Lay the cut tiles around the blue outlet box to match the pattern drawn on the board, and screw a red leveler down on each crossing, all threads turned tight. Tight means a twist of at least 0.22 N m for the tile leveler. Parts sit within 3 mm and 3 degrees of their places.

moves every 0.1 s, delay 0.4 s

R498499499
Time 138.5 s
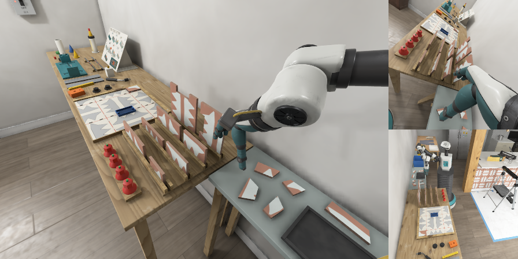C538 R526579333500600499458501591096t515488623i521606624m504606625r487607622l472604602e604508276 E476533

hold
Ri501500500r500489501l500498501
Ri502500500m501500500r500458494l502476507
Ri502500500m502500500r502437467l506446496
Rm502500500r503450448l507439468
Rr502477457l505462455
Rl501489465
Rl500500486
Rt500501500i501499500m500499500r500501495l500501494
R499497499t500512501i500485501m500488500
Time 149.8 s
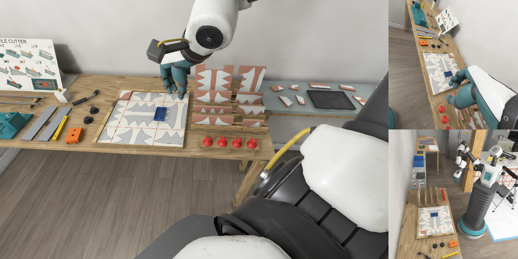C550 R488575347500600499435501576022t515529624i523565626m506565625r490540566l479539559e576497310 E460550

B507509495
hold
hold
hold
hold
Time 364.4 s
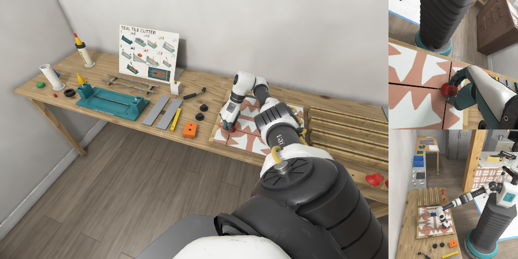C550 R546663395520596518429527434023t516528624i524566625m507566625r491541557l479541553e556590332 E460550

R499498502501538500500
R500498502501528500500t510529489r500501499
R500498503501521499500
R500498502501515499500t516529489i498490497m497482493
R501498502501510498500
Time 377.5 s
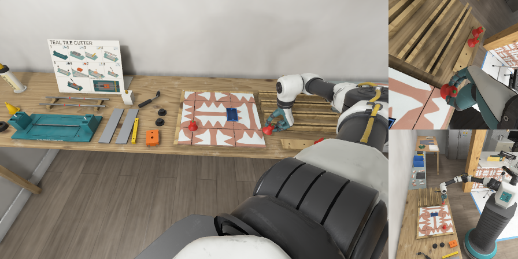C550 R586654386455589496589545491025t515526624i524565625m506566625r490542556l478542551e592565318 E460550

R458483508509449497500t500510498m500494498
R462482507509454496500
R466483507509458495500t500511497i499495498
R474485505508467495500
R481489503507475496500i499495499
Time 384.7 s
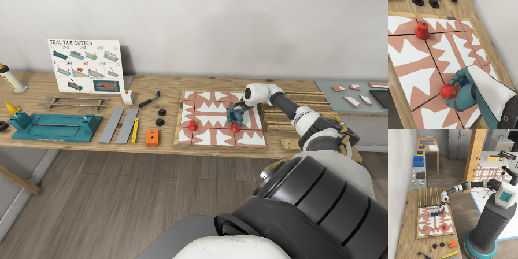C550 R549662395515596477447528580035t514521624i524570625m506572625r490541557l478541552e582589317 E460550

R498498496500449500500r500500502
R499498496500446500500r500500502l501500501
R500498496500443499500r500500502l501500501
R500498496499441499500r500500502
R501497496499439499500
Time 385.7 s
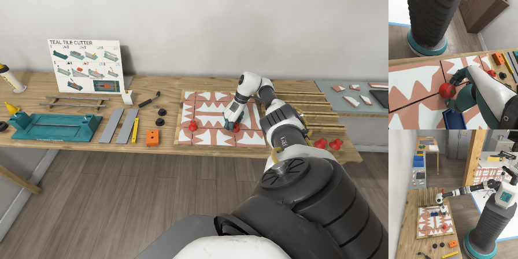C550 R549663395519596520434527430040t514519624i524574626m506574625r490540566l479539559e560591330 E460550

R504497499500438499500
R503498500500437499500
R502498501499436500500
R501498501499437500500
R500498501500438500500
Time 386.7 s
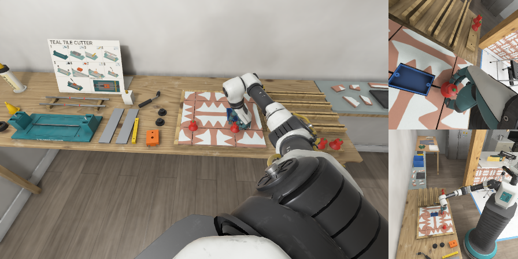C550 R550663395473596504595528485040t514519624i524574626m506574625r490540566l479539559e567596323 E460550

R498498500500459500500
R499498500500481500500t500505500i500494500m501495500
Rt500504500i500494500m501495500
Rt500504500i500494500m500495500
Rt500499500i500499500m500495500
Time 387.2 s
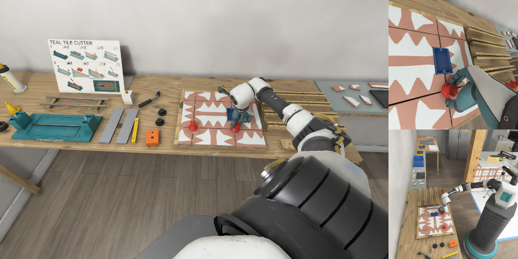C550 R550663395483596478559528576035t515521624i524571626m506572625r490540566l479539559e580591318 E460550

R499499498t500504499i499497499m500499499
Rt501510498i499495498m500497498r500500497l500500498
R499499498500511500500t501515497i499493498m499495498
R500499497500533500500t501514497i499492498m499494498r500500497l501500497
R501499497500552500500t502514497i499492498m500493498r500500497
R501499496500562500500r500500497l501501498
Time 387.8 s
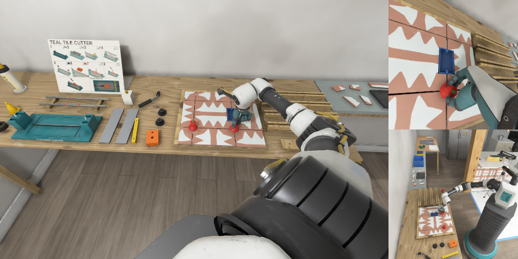C550 R550662395485596477553527580028t515524624i524566626m507567625r490540566l479539559e581589317 E460550

R500499496500563500500i499492498r500500497l500500498
R500499496500563500500r500500497l500500498
R499499496500564500500
R498499496500563500500t503515496m499493498r500501497l500501498
R498499497501563500500
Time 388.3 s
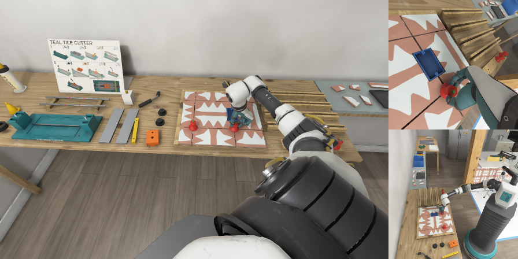C550 R550662395474596493592527526025t514526624i524565625m507566625r490540561l479540555e575594320 E460550

R497499498501563500500
R497499498501564500500t504515496r500501499l500501498
R497499498501563501500
R497499499501563501500
R498499500501563500500t505514496r499501499
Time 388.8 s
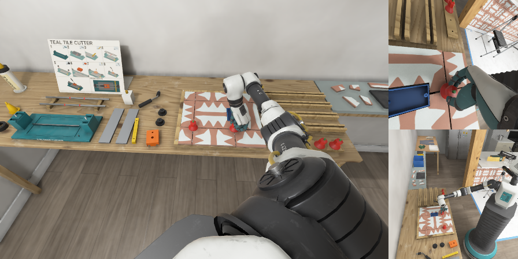C550 R550663395482596520566527430025t513526624i524565625m506566625r490541557l479541553e562595327 E460550

R498499501501564500500
R498499501502564500500
R499499501502563500500
R500499502502562500500
R501499502502560500500
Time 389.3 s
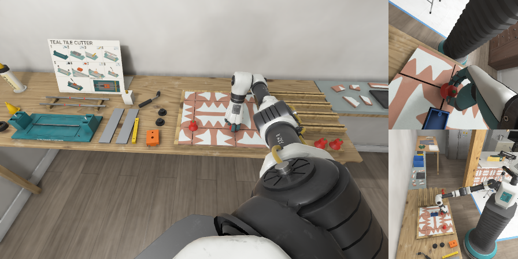C550 R549663394509596525469527409025t514526624i524565625m506566625r490542556l478541551e556590332 E460550

R502499501502558500500
R502499501502555500500
R502499501501553500500
R502499500501551499500
R503499500501548499500
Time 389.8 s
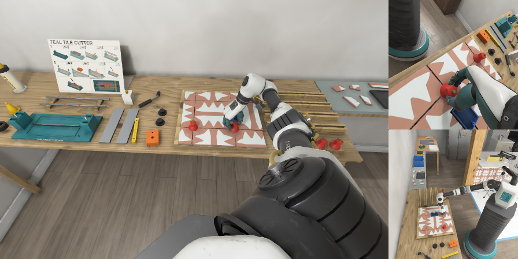C550 R549663395527596504405527483025t515526624i524565625m506566625r490542556l478542551e565592327 E460550

R503499499501546499500
R503499499501544500500
R502498499501534500500t502507499i499496499m500497499
R501498498501518499500t499500500i500499500m500499500
Rt500498500i500502500m500502500
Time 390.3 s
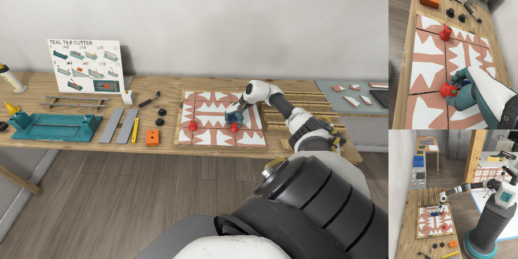C550 R549663395521596481427528563025t515526624i524565625m506566625r490542556l478542551e578592319 E460550

R500499498500499499500t500496500i500504500m500504500
R500499497500489499500t501494500i500508500m500506500r500499502l500499501
R499499497500474499500t501496500i499508500m500506500r501497503l501498505
R498498498500462500500i500504500m500503500r500499506l500499504
R497498498499455500500r500499504l500499503
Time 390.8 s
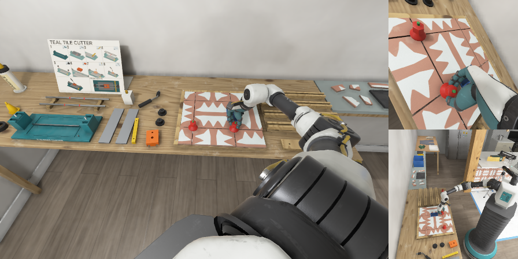C550 R549663395512596476457527586029t514524624i524568626m506568625r490542556l478542551e583589317 E460550

R497498497500453500500i500499500r500500503l500499504
R498498497500450500500r500500502l501499504
R499498497500448499500r500500502
R499498496500446499500r500500502
R500498496500444499500r500500502l500500501
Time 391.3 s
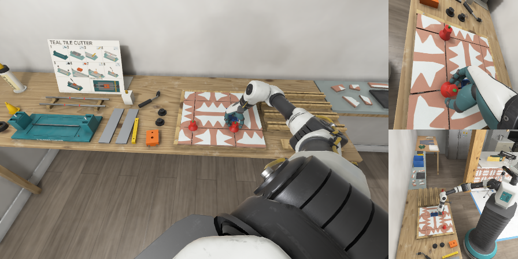C550 R549663395523596485418528551040t515520624i524575626m506574625r490540562l478540555e578591319 E460550

R500498496499443500500r500500502
R501498496499442500500
R501498496500441500500
R502498496500441499500
R503497497500441499500
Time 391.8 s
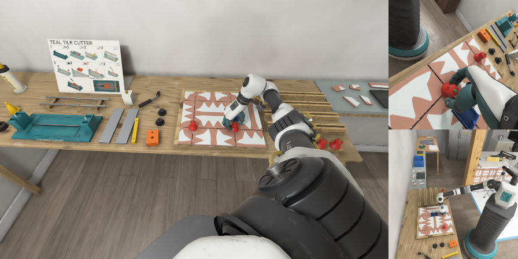C550 R549663395526596510410528466040t515520624i524574626m506574625r490540565l479539559e566592326 E460550

R503497498500442499500
R503497498500442499500
R503498499500442499500
R503498499499450500500t500504501i500494500m500495500
R501498499499470500500
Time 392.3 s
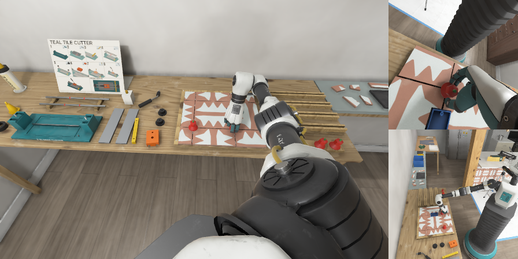C550 R549663395505596527482528406040t515520624i524574626m506574625r490540566l478539559e556590332 E460550

R500498499500489500500t500504500i500494500m500495500
Rt500506500i500494500m500495500
Rt500506500i500494500m500495500
Rt500502500i500499500m500499500
Rt500505498i499496498m500497498
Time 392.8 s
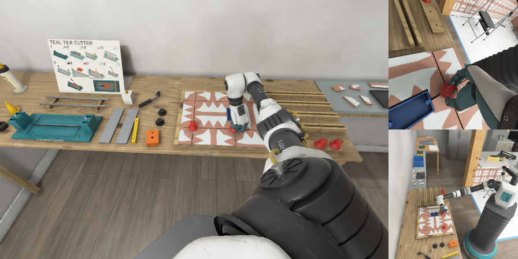C550 R550663395485596523553527419032t515523625i524569626m506570625r490540566l478539559e559594329 E460550

R499498499t501511497i499493498m500495498r500501498l501501498
R499498499500504500500t502521494i498488497m500490496r500500497
R499497498500511500500t503530489i498484495m500485494r500500497l501500497
R498498498501528500500t503530489r500500497l500500498
R497498498501546500500t504531488i497483494m499484493r500500497l500500498
R496498498501557500500m499484494r500500497l501500498
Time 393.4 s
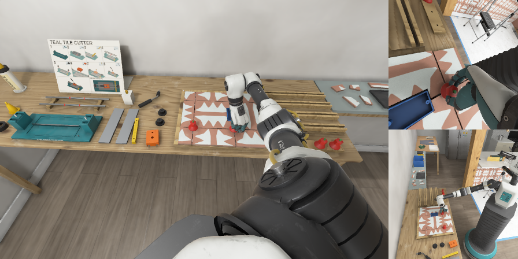C550 R550663395485596523553527420026t515526624i524566626m506567625r490540565l479539558e559594328 E460550

R496498499501560500500r500500497l501501498
R496498500502560500500
R497498501502561500500r500501497l500500498
R498498501502561500500
R498498502502560500500l500500498
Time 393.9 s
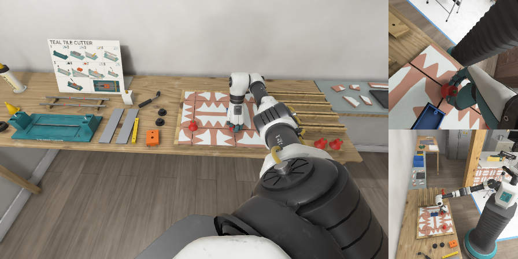C550 R550663394503596527493527404024t515527624i524565625m506567625r490540560l479539555e556591332 E460550

R499498502502559499500
R500498503502558499500r499501499l500501499
R500498502502552499500
R501498502502542499500
R501498501501531499500r500502499l500501499
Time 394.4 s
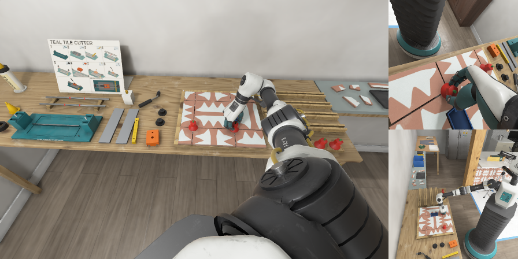C550 R549663395524596511413527458024t515527624i524566625m506567625r491541557l479540552e561591330 E460550

R501498501501522499500
R501498500501515499500
R501498500501510498500
R501498499500506498500
R501498499500505498500
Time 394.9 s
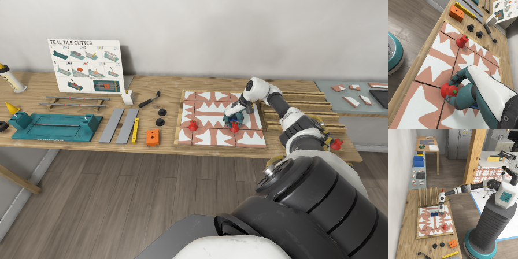C550 R549663395525596491408526529024t516527624i524566625m507567625r490543556l478541551e573593322 E460550

R501498499500505498500
R501498499500505498500
R502498499500505499500
R502498499500506499500
R502498499500505498500
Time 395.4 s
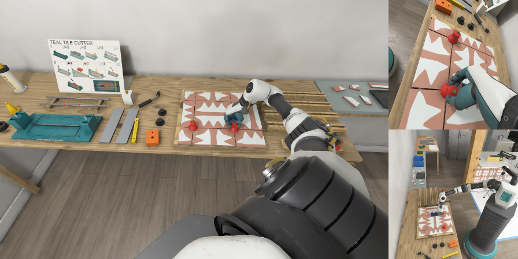C550 R549663395523596487414527543024t516527624i524566625m507566625r490543555l478542551e576593320 E460550

R501498499500505498500
R501498499500505498500
R501498499500505498500
R502498499500505498500
R502498499500506499500
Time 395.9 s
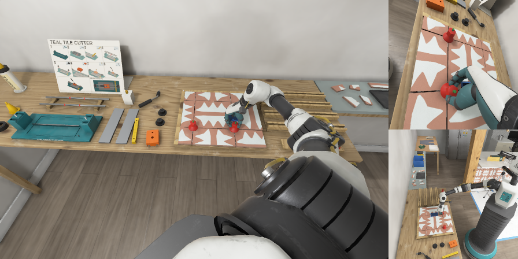C550 R549663395522596485419527552024t516527624i524566625m507567625r490543555l478542551e577592319 E460550

R502498499500506499500
R501498499500505498500
R501498499500505498500
R502498499500505498500
R502498499500505498500
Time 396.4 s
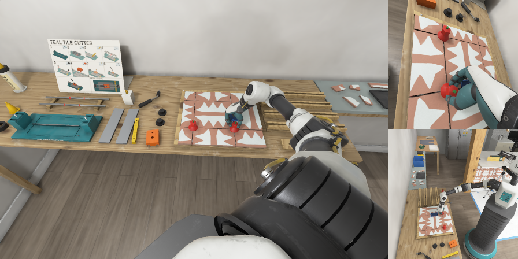C550 R549663395520596483425526560024t516527624i524566625m507566625r490543555l478542551e579592318 E460550

R502498499500505498500
hold
R502498499500501499500
hold
hold
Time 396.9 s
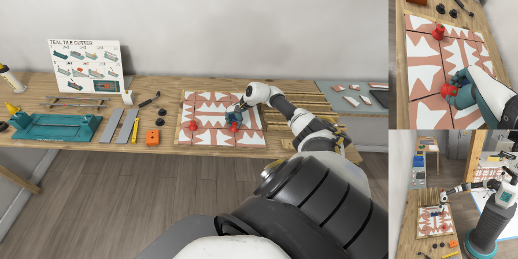C550 R549663395519596481431527568024t516527624i524566625m507566625r490543555l478542551e580591318 E460550

Rt501521494i499489497m499490497
Rt500505499i500497499m500498499
Rt500498500i500502500m500502500
R501498499500498498500t500497500i499504500m500504500
Rt499493500i499506500m500506500r500499501l500500501
R500498498500495499500t499492500i499507500m500507500r500498504l500499504
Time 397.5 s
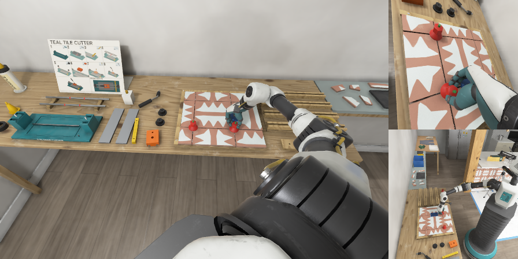C550 R549663395517596480433526570024t516527624i524566626m506566625r490543555l478542551e580591317 E460550

R499499497499481499500t499496500i500504500m500503500l501497504
R498499496499465499500r500498506l500499504
R497498496500454499500i500499500r500500504l500500502
R498498496500450500500r500500503l500500502
R499498496500447500500r500500502
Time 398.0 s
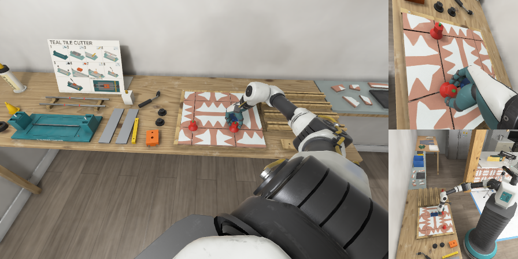C550 R549663396519596481432527568038t516520625i524573626m507573625r490542557l478541552e580591318 E460550

R499499496499445500500r500500502l501500502
R500498496500443499500t500501500r500500502
R500498496500441499500r500500502l500500502
R501498496500440499500
R502497496499438499500
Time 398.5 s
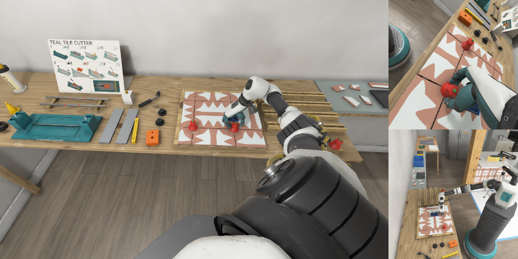C550 R549663395527596499404527503040t515519625i524574626m506574625r490541563l478540556e570593323 E460550

R503497496499437499500l501500501
R504497497499436499500
R503498498500436500500
R503498499500437500500
R503498499500436499500l500499500
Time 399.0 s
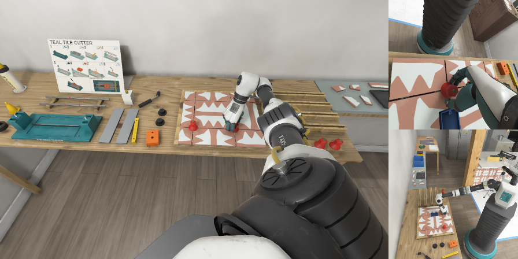C550 R549663395515596523447528420039t516520625i524574626m506574625r490541566l478540559e558590331 E460550

R503498500500436499500
R502498501499436499500
R501498502499437500500
R500498502499436500500
R500498502500436500500
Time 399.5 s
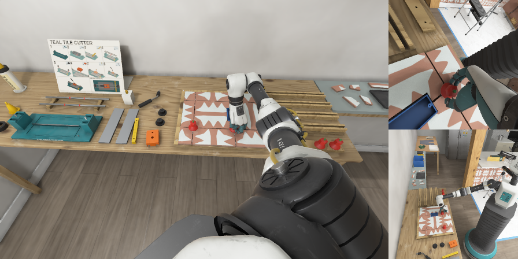C550 R550663395486596524547528416039t516520625i524574626m506574625r490541566l479539560e559594329 E460550

R499498501500437500500
R498498501500437500500
R497498501500437500500
R497498501500439500500
R497498501500443500500
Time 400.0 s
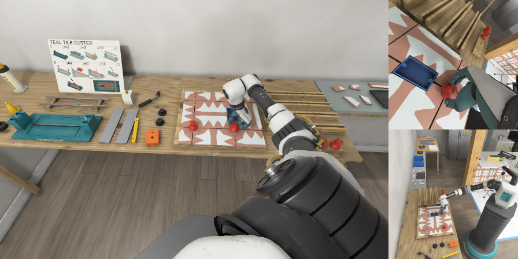C550 R550663395472596498596528505039t516520625i524574626m506574625r490541566l479539560e570595322 E460550

R498498500500453500500t499505500i500494500m500495500
R499498500500473500500
R499498499500490500500t500505500i500494500m500495500
R499498499500498500500t500505500i500498500m500495500
Rt500505500m500495500
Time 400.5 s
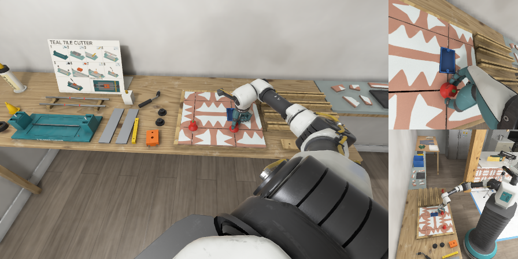C550 R549663395488596475543528586039t516520625i524574626m506574625r490541566l479539560e582589317 E460550

Rt500500499m500498500
R499499499500507500500t501510497i499492498m500496498r500500499
R500499498500525500500t502522493i499487496m499491496r500500497l501501498
R501498498500542500500t503532488i498482494m499486493
R501498498501551500500i498484495m499486494r500500497l501500497
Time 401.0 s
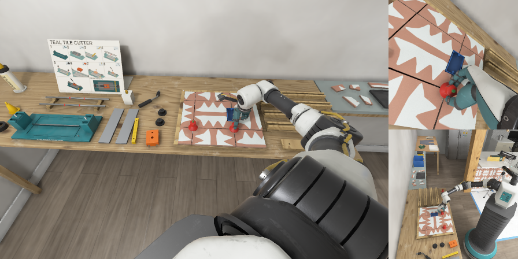C550 R550663395494596473520528594028t515525625i524569626m506567626r490541566l479539560e583588317 E460550

R501498498501546500500t505530489r500500497l500500497
R500497498500529500500
Rt507530489r500500497l500500498
Rt507525492i498488497m500489496l500501498
Rt506521494i498490497m500491497r500501497l500501498
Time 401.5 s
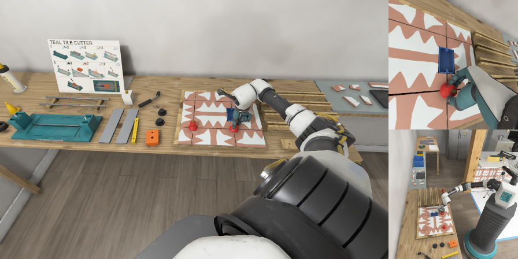C550 R550663395482596479561528574024t513527624i524566625m506566624r490541563l479539557e580590317 E460550

R500498500500500500500t507525492i498488496m500489496l500501498
R500498499500511500500t506529490i498485496m499487495r500501498l500501498
R500498499500526500500t507531488i498485495m499486494
R500498498500537500500r499501499l500501499
R500498498500540500500m500488495r499501499
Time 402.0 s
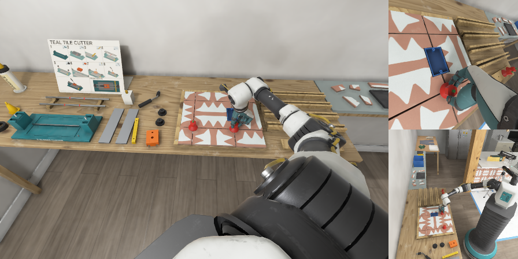C550 R550663395478596484578528556025t513527624i524566625m506566625r490541559l479540553e578592318 E460550

R500498499500530500500i497485495
hold
hold
hold
R501498500501520500500
